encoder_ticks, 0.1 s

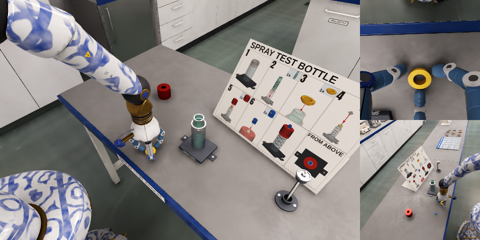R joints -11 29 5 118 -5 34 -56, 450 107 15, 0 0 -100, 25 97 0, 42, tips 0 -30 146, 25 14 145, -25 14 146. Torso joints 498. Base. Camera 346 -340 593, 32 63 -71, 87 -49 -4
1924,2377,2108,3385,1994,2432,1411,42,0,-30,146,25,14,145,-25,14,146,498,0,0,2048

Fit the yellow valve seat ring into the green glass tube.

1924,2376,2108,3385,1994,2433,1411,47,0,-31,147,27,15,147,-27,15,147,498,0,0,2048
